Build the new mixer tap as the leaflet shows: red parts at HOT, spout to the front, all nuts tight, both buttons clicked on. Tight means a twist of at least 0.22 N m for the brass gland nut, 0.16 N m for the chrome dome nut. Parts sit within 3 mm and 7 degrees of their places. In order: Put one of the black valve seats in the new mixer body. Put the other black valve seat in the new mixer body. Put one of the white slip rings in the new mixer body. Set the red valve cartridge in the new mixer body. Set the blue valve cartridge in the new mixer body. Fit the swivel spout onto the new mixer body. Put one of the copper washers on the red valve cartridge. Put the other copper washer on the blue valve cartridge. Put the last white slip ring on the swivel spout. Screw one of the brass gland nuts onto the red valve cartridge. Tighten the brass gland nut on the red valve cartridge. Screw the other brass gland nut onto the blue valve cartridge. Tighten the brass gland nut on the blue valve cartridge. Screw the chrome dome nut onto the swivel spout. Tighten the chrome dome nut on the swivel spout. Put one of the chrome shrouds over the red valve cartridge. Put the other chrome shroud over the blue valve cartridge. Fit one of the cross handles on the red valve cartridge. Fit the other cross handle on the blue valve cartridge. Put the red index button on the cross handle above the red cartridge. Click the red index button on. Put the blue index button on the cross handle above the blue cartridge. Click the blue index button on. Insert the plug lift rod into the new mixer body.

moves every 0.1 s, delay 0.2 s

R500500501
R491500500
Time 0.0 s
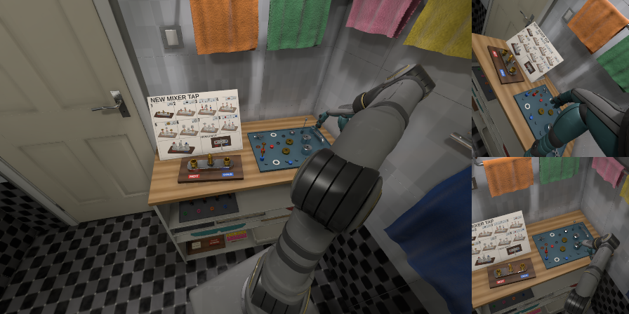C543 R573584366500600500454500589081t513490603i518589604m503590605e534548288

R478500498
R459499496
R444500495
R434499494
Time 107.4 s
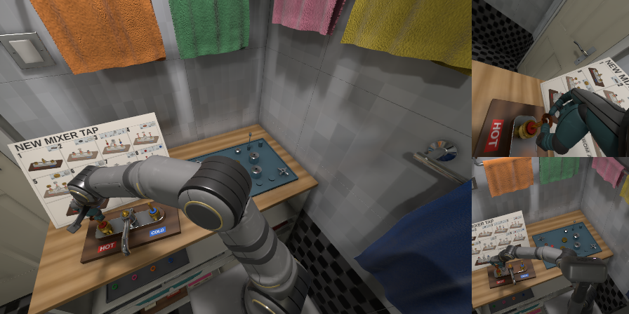C543 R399626319500600500405500532010t514523591i515554592m505538554e496555292

R501503501
R501504500
R501505501
R501507500
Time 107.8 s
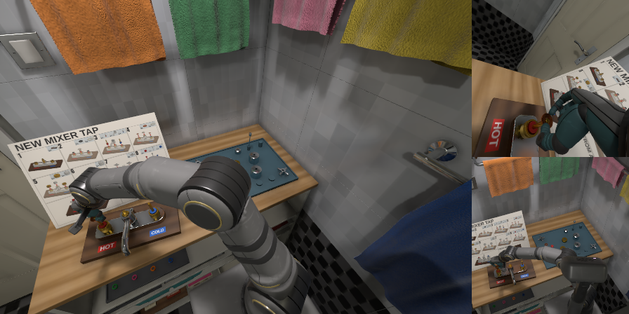C543 R399627319500600500405500532010t514523591i515554592m505538554e496555292

R501508501
R500508500
hold
hold
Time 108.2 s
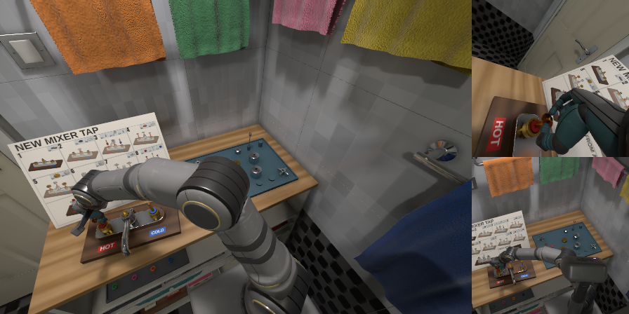C543 R399629319500600500405500532010t514523591i515554592m505538554e495555292

hold
hold
R501499501t500502499i500498499
R501498501t501500500i500499500
R501497501t500499500i500501500
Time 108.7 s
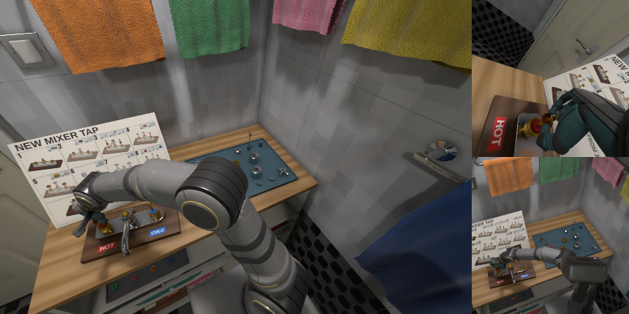C543 R398630319500600500405500532010t514523591i515554592m505538554e495556292

R501493501t500498500i500502500
R502481502500503500500t499497500i500503500
R506470505500506500500t499493501i499508500m500499504
R522473520500514500500t499495500m500499506
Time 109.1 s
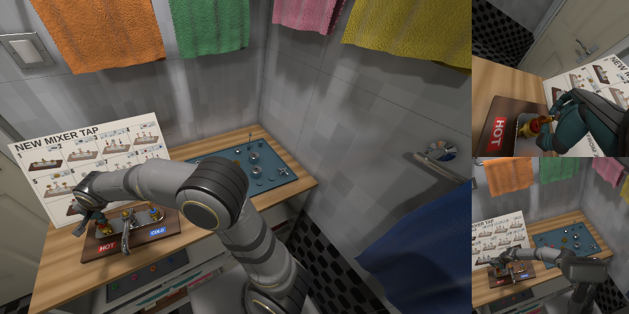C543 R399629319500600500405500532012t514521591i515555592m505538554e495555292

R540485537500521500500m500499506
R555500551500527500500m500500504
R561508557500529500500
R563511558500530500500
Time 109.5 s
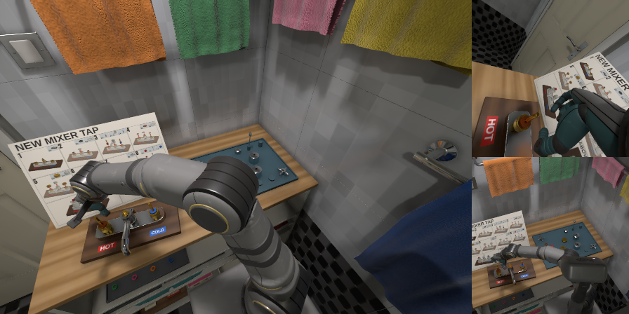C543 R406622326500600500412500547021t513516591i514563592m505536560e502552289

R563513558500530500500m500500501
R563513558500530500500
R563514557500530499500
R563513557500530499500
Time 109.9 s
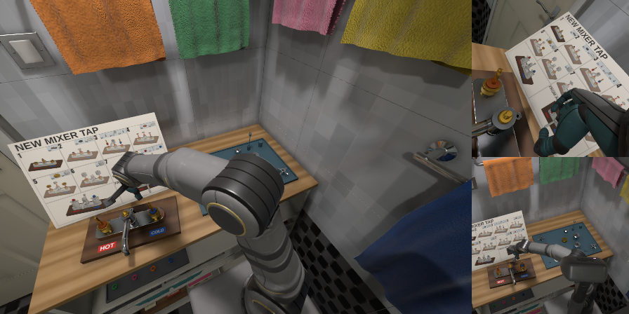C543 R425626344499600500431500573021t513516591i514563592m505536562e507549288

R562513557500530499500
R562514558500530500500
R562515557500530500500
R558517554500529500500
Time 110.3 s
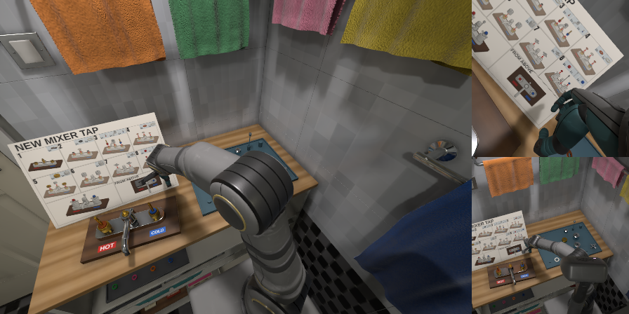C543 R445630363500600500459500591021t513516591i514563592m505536562e508550290

R553520549500527499500
R540527538500521499500
R527531527501515500500
R515529517501508500500
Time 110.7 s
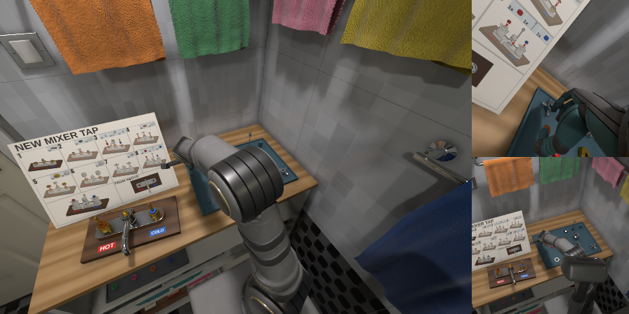C543 R461635378500600499486501599021t513516591i514563592m505536562e505552294

R509522511
R505512507500502500500
hold
hold
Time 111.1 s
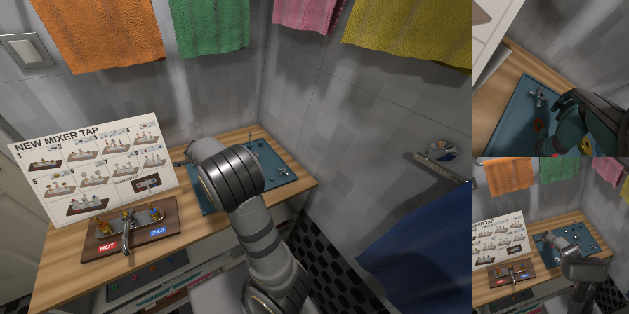C543 R468645386500600500500500600021t513516591i514563592m505536562e500556300

hold
R501509501
R502518502
R502522502
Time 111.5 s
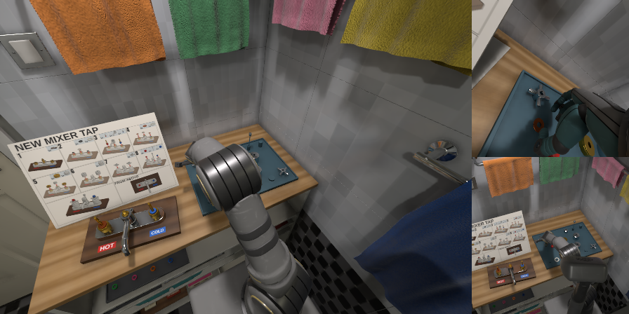C543 R469646386500600500501500600021t513516591i514563592m505536562e500556300

R501518501
R501511500
hold
hold
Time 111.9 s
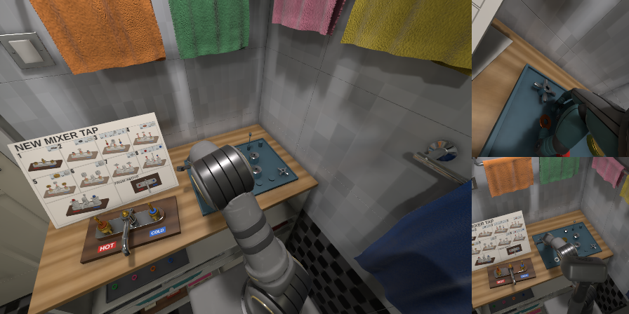C543 R469652386500600500500500600021t513516591i514563592m505536562e497559302

hold
Rt501506500i500495500
R500501499
R500501498i501495500
Ri500495500
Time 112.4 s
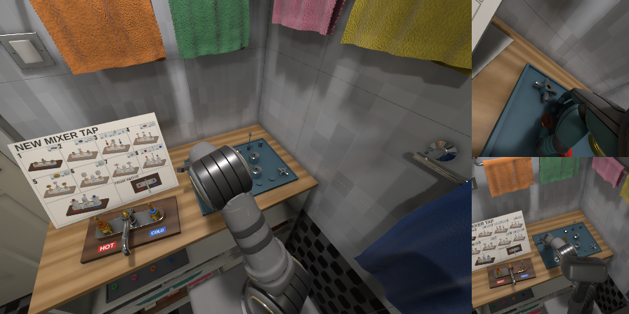C543 R469652386500600500500500600018t514518591i514561592m505536562e497559302

Ri500495500
R500500500t500501499i500495500
Rt500502499i500495500
Rt500499500i500499500
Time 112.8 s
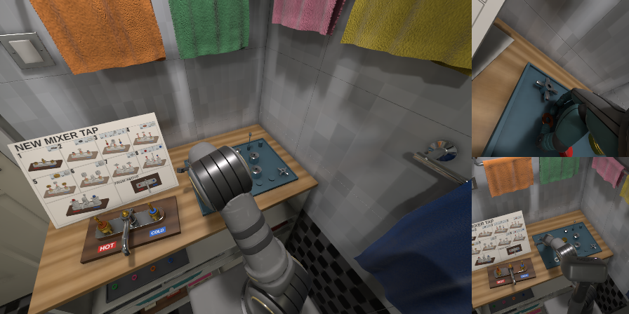C543 R469652386500600500500500600011t514522591i515555591m505536562e497559302

Rt500502499i500498499m500500499
Rt500503498i500497498m500500497
R500499500t501504499i501496499
R500497501m500500497
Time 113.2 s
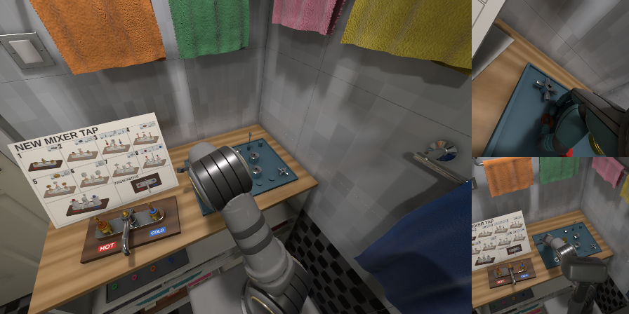C543 R469652386500600500500500600010t514522591i515554591m505536562e497559302

R500493500500499500500m500500497
R498482497500495500500t500504498
R495470490500490500500
R485463474500482500500m500500498
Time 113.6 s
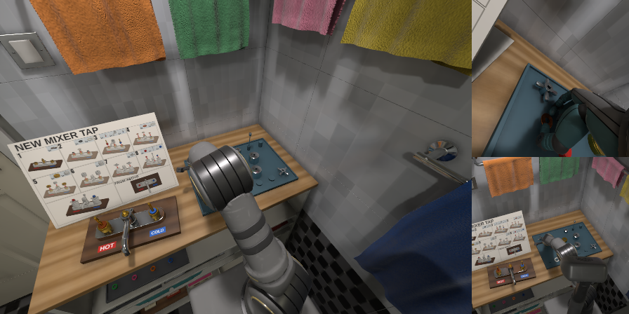C543 R469650386500600500499500600010t515522591i515554592m505536557e498558301

R475461457500475500500
R467463444500470500500
R464464437500467500500m500501498
R463466435500467500500
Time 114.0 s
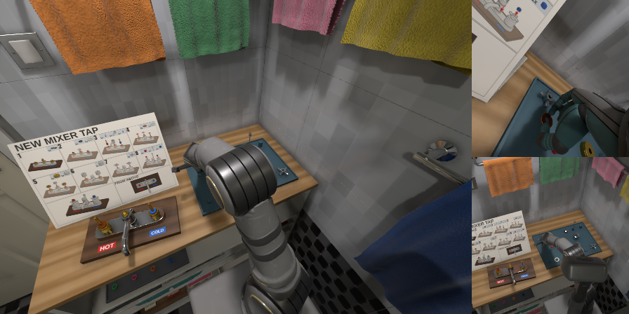C543 R464640377500600500480500598010t515523591i515554592m505536556e505553296

R462467434500467500500
R462467434500467500500
R462468435499467500500
R463470438499468500500
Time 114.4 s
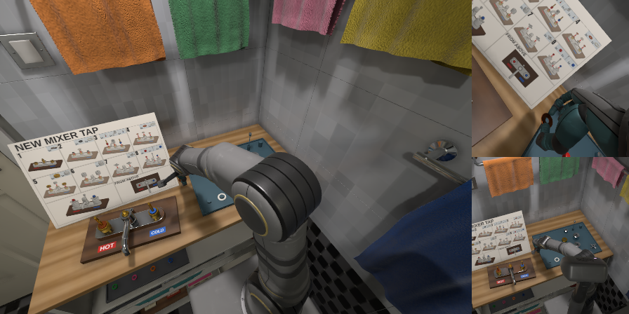C543 R451628354500600501443499582010t515523591i515554592m505537554e517547283

R464474443499471500500
R467482454499477500500
R471491467499483500500
R480501484499490500500
